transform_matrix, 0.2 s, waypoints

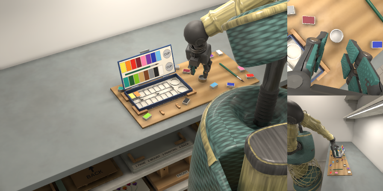R 602 -53 848, 31 -25 -92, -64 -77 0, 38. Camera -638 466 1827, 75 -18 -64, -23 -97 -1
matrix: 0.709 -0.635 0.306 0.602 -0.585 -0.772 -0.247 -0.053 0.393 -0.004 -0.919 0.848; gripper: 0.038

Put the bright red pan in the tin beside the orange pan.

matrix: 0.792 -0.516 0.328 0.603 -0.477 -0.857 -0.195 -0.105 0.382 -0.002 -0.924 0.848
